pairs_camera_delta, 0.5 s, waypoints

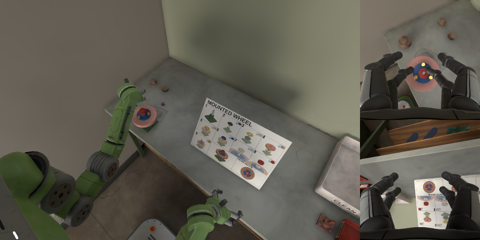R 196 356 826, 53 19 83, -62 -59 52, 90, tips 19 -53 146, 18 53 146, -18 53 147, -18 -53 147. L -245 -114 1069, -13 -3 99, 94 -32 12, 73, tips 18 44 146, 18 -45 147, -18 -21 147, -18 21 147. Base. Camera 1017, -8 -56 -82

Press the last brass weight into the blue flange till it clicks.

R: position x=+0 y=+0 z=+0 thumb thumb_x=+0 thumb_y=+0 thumb_z=+0 index index_x=+0 index_y=+1 index_z=+0 middle middle_x=+0 middle_y=+0 middle_z=+0 ring ring_x=+0 ring_y=+1 ring_z=+0 | L: position x=-4 y=+4 z=-22 rotation rx=-0.2 ry=-0.2 rz=-0.1 grip=-1 thumb thumb_x=+0 thumb_y=+0 thumb_z=+0 index index_x=+0 index_y=+0 index_z=+0 middle middle_x=+0 middle_y=+0 middle_z=+1 ring ring_x=+0 ring_y=+0 ring_z=+1 | base forward=+0 left=+0 turn_left=+0.0
